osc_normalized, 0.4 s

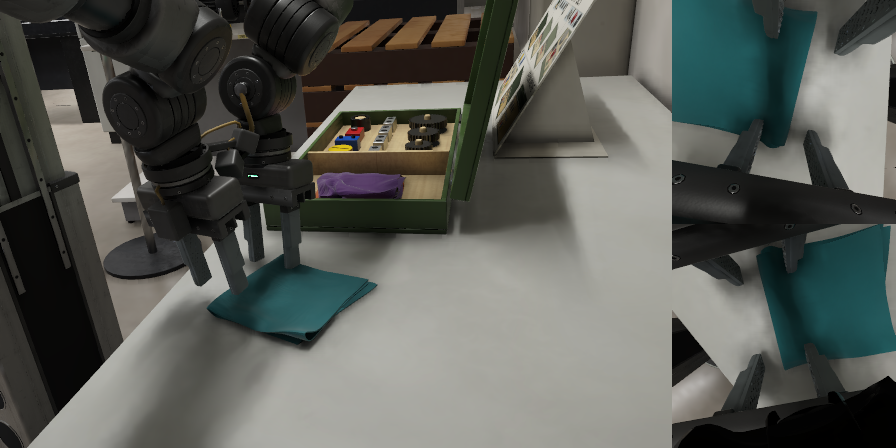R 314 -24 39, 6 13 -99, 100 -7 5, 46. L 321 74 20, 3 -13 -99, -100 8 -4, 47. Base. Camera 730 -460 356, -46 79 -41, 88 47 -9

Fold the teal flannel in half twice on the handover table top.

[0.006, 0.001, -0.083, 0.000, 0.000, 0.000, 0.16, 0.001, 0.000, -0.035, 0.000, 0.000, 0.000, 0.14, 0.000, 0.000, 0.000]
